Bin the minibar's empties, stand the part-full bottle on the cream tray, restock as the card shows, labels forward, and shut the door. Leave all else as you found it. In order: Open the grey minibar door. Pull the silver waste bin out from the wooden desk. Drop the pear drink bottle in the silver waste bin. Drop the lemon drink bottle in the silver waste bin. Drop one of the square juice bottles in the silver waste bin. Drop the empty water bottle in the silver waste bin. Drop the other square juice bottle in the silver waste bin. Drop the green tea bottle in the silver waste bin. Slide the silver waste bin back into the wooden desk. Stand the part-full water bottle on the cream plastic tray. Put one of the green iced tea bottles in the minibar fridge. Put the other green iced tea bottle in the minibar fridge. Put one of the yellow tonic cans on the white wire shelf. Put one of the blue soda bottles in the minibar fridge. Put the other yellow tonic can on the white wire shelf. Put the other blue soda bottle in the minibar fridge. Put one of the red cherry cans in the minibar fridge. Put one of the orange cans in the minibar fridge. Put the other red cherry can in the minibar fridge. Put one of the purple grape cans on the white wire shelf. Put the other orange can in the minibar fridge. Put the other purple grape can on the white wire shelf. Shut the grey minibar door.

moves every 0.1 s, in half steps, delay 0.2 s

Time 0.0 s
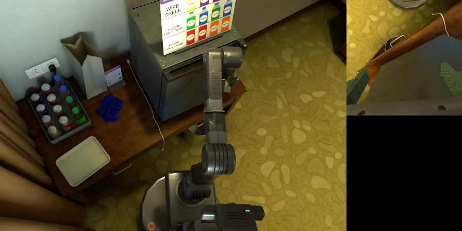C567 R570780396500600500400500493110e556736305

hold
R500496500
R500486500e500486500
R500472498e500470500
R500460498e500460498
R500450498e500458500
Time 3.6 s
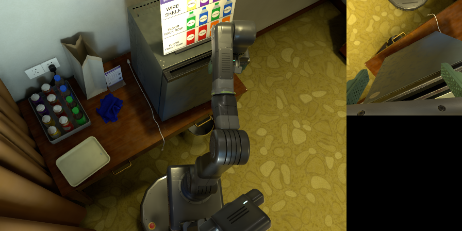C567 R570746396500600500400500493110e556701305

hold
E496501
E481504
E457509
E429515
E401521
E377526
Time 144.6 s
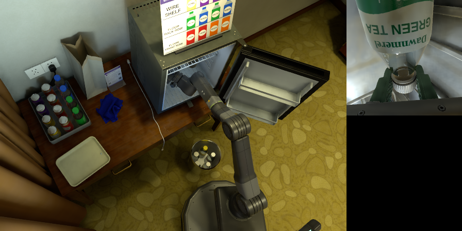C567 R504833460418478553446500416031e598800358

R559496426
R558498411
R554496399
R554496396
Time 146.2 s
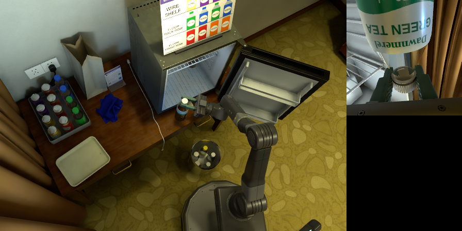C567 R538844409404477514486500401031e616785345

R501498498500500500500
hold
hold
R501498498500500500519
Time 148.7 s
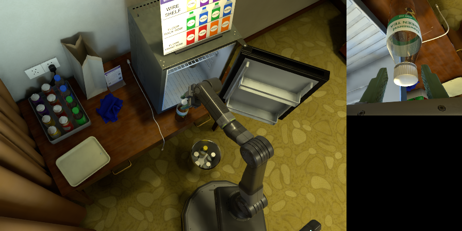C567 R541850408461592499504501400050e603778326

R507500497500490486500
hold
hold
hold
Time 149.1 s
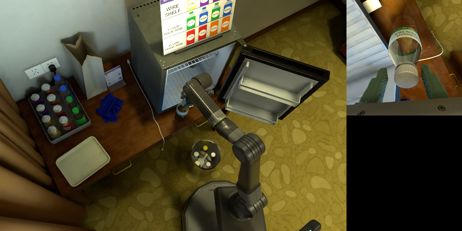C567 R541850408474597497512500401050e599780328

hold
R502498497500500500476
hold
hold
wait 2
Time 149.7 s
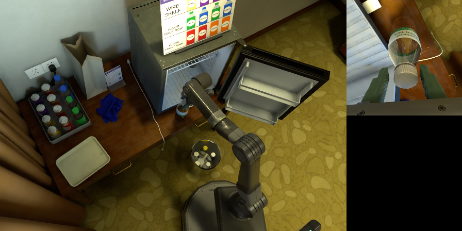C567 R541850408474597497512500401031e599780328

hold
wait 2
R501472498
R502444497
R506432495
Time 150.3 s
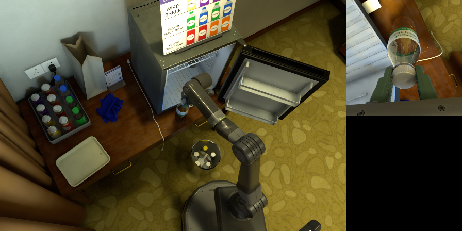C567 R541848408475597497512500401031e599780328

R513438492
R535466478
R562496460
R590516446499502502500
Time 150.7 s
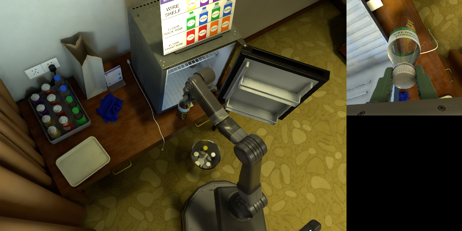C567 R545837406475597497512500401031e602778325

R605524437
R611530432500502500500
R613534430500502500500
R610542433
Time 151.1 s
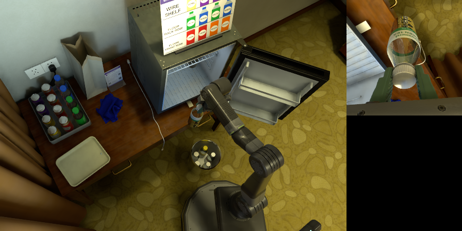C567 R566842393473596497511500401031e616770310

R606554440500498500500
R595574452
R582592463500496500500
R566610475498492499500
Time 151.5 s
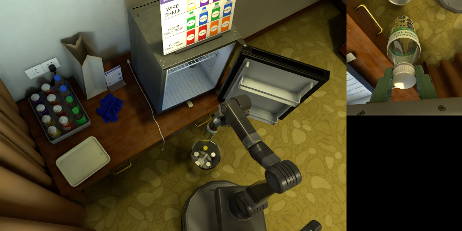C567 R588854380472596497511500401031e626767297

R550620488500490497500
R532628503501490498500
R519630511501490498500
R511630515501490498500
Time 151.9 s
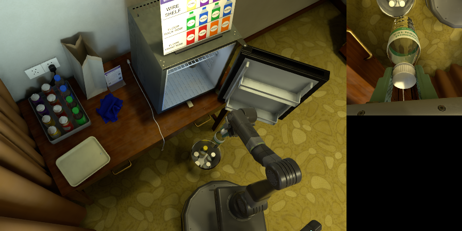C567 R599880377473596495518500402031e624769306

R509630519501490498500
R509630519501488498500
R509630519501488498500
R509630519501490498500
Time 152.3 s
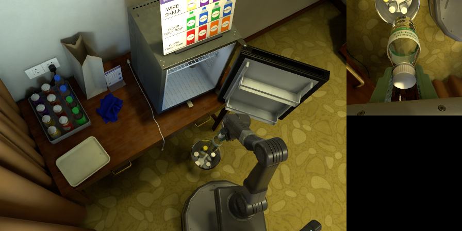C567 R601909381474596493526500403031e617777330

R507630517500490500500
R506628516500490500500
R507626515501490498500
R506620509
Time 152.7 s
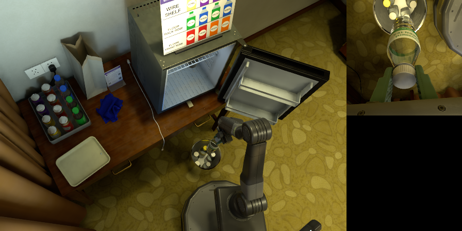C567 R603938385475596490534499406031e612794357

R503610502
R501584498
R501556498
R500526500
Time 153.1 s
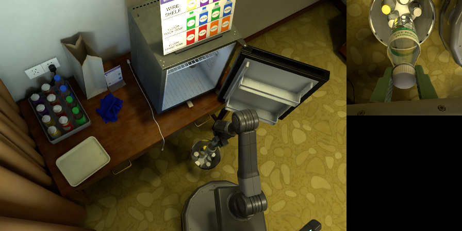C567 R604962386476597490536499407031e608814373

R500508500
hold
hold
hold
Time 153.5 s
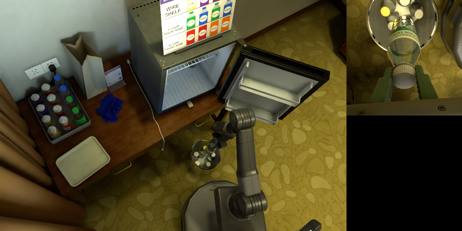C567 R604966386476597491536500407031e608817375

hold
R498498499
hold
hold
R500498500
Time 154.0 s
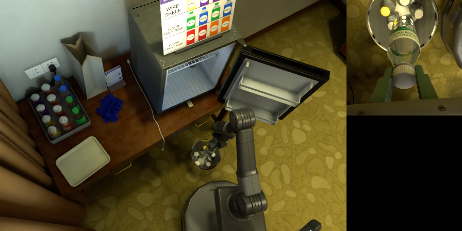C567 R603965387476597490536500407031e608817375

hold
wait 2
R497524498
R493554495
R495584497
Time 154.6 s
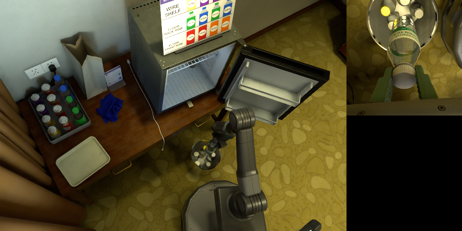C567 R603967386476597491536500407031e607819376

R498602499502500501500
R500616500
R500618500
R500612500
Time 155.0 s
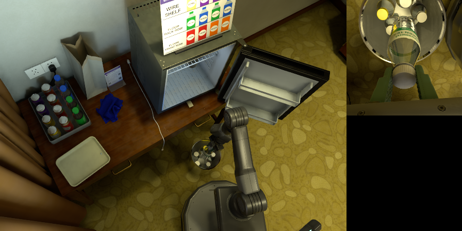C567 R602989386476597491536500407031e605839386

R501604498
R500600500
R500600500
R500598500
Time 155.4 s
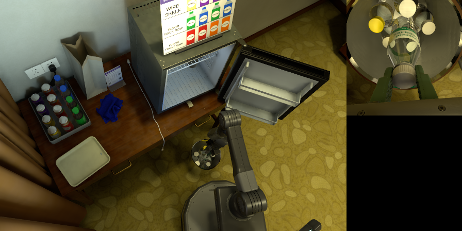C567 R602999386476597491536500407031e605863391

R500592500
R502572501
R503550500
R501534498
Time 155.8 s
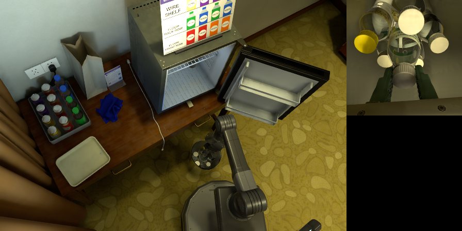C567 R602999386476597491536500407031e605882392

R500524500
hold
hold
R500498497
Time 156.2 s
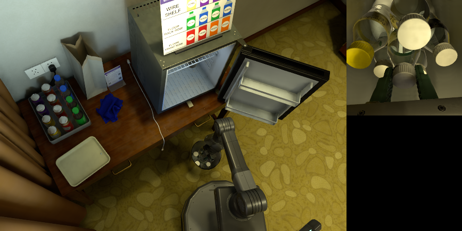C567 R603999386476597491536500407031e605888391

hold
hold
R500498500500500500512
hold
hold
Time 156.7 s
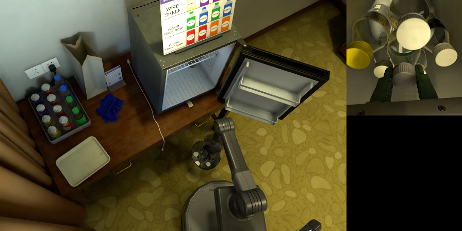C567 R602999386476597491536500407031e605888391

hold
hold
hold
hold
